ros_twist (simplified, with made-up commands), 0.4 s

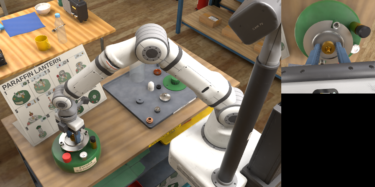R 426 466 120, 0 0 -100, -97 -26 0, 37. Base. Camera -321 721 1074, 56 -45 -69, -63 -78 0

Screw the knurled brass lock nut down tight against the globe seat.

twist: {linear: {x: 0.000, y: -0.002, z: 0.001}, angular: {x: 0.00, y: 0.00, z: 2.09}}
gripper: {position: 0.037}
cmd_vel: {linear: {x: 0.000, y: 0.000}, angular: {z: 0.000}}
